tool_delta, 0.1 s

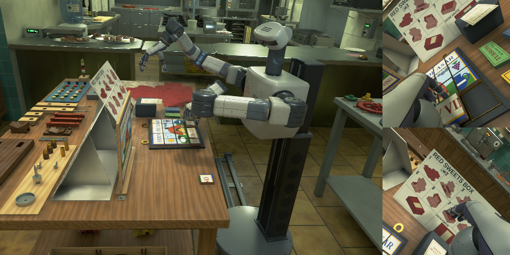R -168 388 1487, 0 100 0, -97 0 -23, 96, tips 15 -12 123, 21 106 124, 4 106 125, -13 107 122, -28 104 102. L 32 630 1399, -11 99 -2, 98 12 15, 33, tips 15 -13 125, 15 -77 125, 7 -45 63, -11 -42 56, -22 -42 51. Base. Camera 667, 3 43 90, 100 -6 0

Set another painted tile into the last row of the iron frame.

R500500500 L500501506500500500485t501486498i502513498m500501501r500500500l501501501 B500500500
